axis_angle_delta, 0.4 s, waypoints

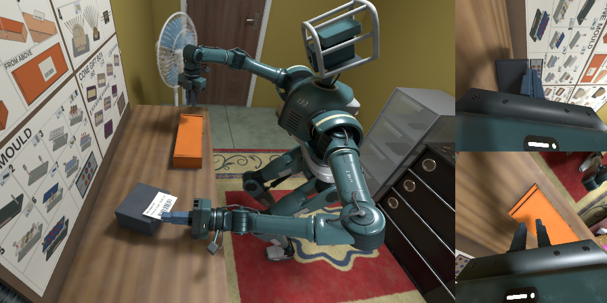R 538 -113 145, 1 1 -100, -87 50 -1, 20. L 573 429 81, 100 -4 1, -2 -23 97, 0. Base. Camera 485 792 634, -12 -76 -64, -99 6 11

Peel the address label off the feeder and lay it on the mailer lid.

right position: 0.0 0.0 0.0
left position: -0.1 -0.3 0.6; rotation: 0.99 -0.10 0.09 17.9
base: 0.0 0.0 0.0
